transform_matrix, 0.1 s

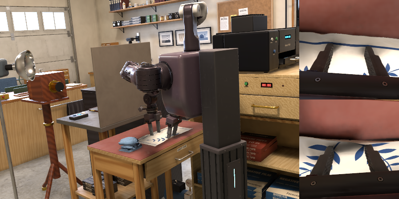R 399 -104 816, 24 10 -97, -40 92 0, 54. L 518 -70 815, -8 -2 -100, 27 -96 0, 54. Base. Camera -1012 896 1372, 83 -52 -19, -54 -84 -8
right matrix: -0.884 -0.400 0.240 0.399 -0.387 0.916 0.102 -0.104 -0.261 -0.003 -0.965 0.816; gripper: 0.054
left matrix: 0.961 0.266 -0.079 0.518 0.265 -0.964 -0.022 -0.070 -0.082 0.001 -0.997 0.815; gripper: 0.054
base: 0.000 0.000 0.000

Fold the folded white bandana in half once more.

right matrix: -0.884 -0.400 0.240 0.398 -0.386 0.916 0.104 -0.104 -0.262 -0.001 -0.965 0.813; gripper: 0.044
left matrix: 0.960 0.266 -0.081 0.517 0.265 -0.964 -0.021 -0.069 -0.084 -0.001 -0.996 0.812; gripper: 0.047
